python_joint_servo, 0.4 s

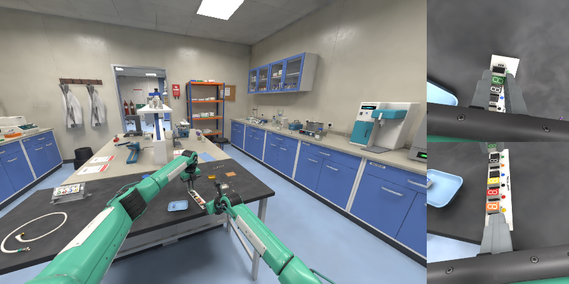R joints 60 -16 -59 54 -126 45 -12, 692 331 21, 34 75 -57, 91 -42 -1, 0. L joints 75 38 -57 48 -115 98 64, 761 467 35, 0 0 -100, 86 -52 0, 18. Torso joints 565. Camera 141 41 553, 87 39 -29, 41 -91 0
right.servo_j([1.050, -0.271, -1.033, 0.938, -2.202, 0.784, -0.208])
right.gripper.move(0.000)
left.servo_j([1.306, 0.655, -0.999, 0.840, -2.004, 1.714, 1.118])
left.gripper.move(0.018)
torso.move(0.565)

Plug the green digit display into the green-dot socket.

right.servo_j([1.050, -0.274, -1.035, 0.928, -2.200, 0.786, -0.212])
left.servo_j([1.296, 0.650, -1.001, 0.828, -2.006, 1.697, 1.112])
left.gripper.move(0.000)
